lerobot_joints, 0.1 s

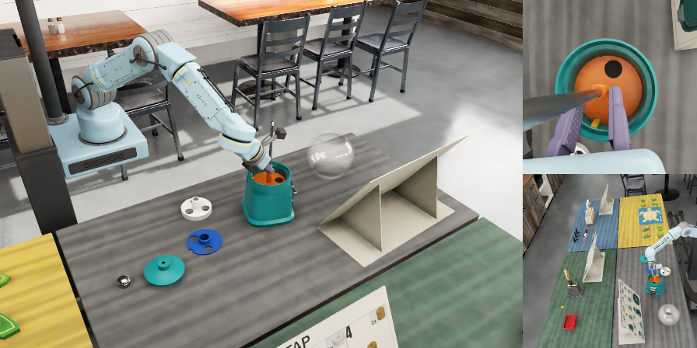R joints 71 53 -1 71 -115 -69 -87, 382 -587 168, 61 9 -79, 15 -99 0, 29. Torso joints 520. Base. Camera -203 -1424 879, 45 68 -58, 84 -53 3
{"j1.pos": 70.8, "j2.pos": 52.8, "j3.pos": -0.9, "j4.pos": 70.7, "j5.pos": -114.7, "j6.pos": -69.0, "j7.pos": -87.1, "grip.pos": 41, "t1.pos": 520.2, "forward.pos": 0.0, "left.pos": 0.0, "turn_left.pos": 0.0}

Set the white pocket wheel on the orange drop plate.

{"j1.pos": 73.9, "j2.pos": 49.2, "j3.pos": 0.1, "j4.pos": 73.9, "j5.pos": -115.7, "j6.pos": -70.1, "j7.pos": -87.0, "grip.pos": 41, "t1.pos": 519.2, "forward.pos": -0.2, "left.pos": 0.0, "turn_left.pos": 0.0}
